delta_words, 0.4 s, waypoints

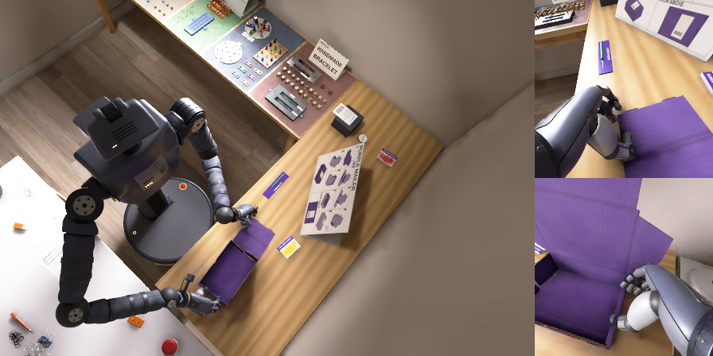R -66 1592 79, 30 88 38, 80 -1 -61, 52, tips 15 14 124, 21 80 126, 4 81 125, -13 81 121, -28 83 109. L 98 1681 410, 31 90 -31, -50 -12 -85, 27, tips 16 -18 107, 16 -76 108, 6 -43 75, -10 -40 66, -21 -39 59. Base. Camera 1683, 10 93 35, 99 -10 0

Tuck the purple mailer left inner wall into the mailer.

R down 13 away 2 tipleft 1 open 10t497496500i501499500m498512503r500500500l500500500 L left 7 down 6 near 13 tipaway 0 open 1t500501500i499500500m500500500r499500499l500501500 B499500500
